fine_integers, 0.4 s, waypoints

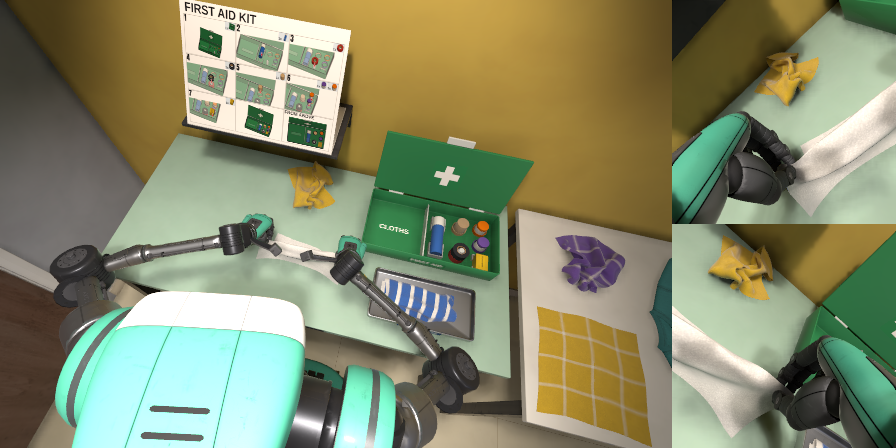R 448 -103 104, 0 0 -100, 100 3 0, 0, tips 16 43 122, 20 57 124, 4 56 125, -12 52 122, -28 54 110. L 449 136 104, 1 0 -100, -100 7 -1, 0, tips 17 -43 122, 20 -57 125, 4 -52 124, -13 -51 121, -27 -52 109. Base. Camera 53 -128 1019, 48 7 -87, 24 -97 5
44796,-10321,10429,-21868,-22535,-29,0,1624,4287,12171,2037,5702,12425,393,5592,12458,-1233,5206,12152,-2754,5407,10957,44914,13567,10416,-21357,22954,-27,0,1668,-4343,12209,2020,-5692,12534,407,-5181,12396,-1255,-5051,12137,-2719,-5218,10943,0,0,0

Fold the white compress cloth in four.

48204,-9487,12627,-22075,-22272,-40,0,1801,5890,11462,2030,4657,12000,437,4980,12181,-1234,5292,12154,-2736,5499,10959,48123,14433,12669,-20856,23530,-115,0,1768,-6197,11363,2002,-4188,11941,441,-4899,12222,-1255,-4999,12137,-2719,-5118,10943,-9,32,4
